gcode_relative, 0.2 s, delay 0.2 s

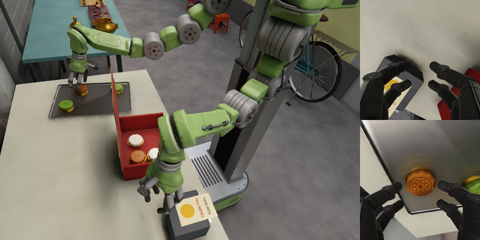R 676 -357 57, 22 -10 -97, 42 91 0, 59, tips 18 -37 147, 18 37 146, -18 38 146, -18 -38 147. L 530 384 139, 16 6 -98, 44 -90 1, 30, tips 18 23 147, 18 -23 147, -18 -23 147, -18 23 146. Base. Camera 638 643 722, -35 -63 -69, -91 40 9

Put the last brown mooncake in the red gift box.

T1 G91 G1 X-0.6 Y0.5 Z-5.9 A0.0 B0.0 C0.0 S51.5
T1 M100 (thumb) 0.2 -3.2 0.1
T1 M100 (index) 0.0 2.8 1.0
T1 M100 (middle) 0.0 -2.7 0.0
T1 M100 (ring) 0.0 2.7 0.0
T2 G91 G1 X0.0 Y0.0 Z0.0 A0.0 B0.0 C0.0 S29.9
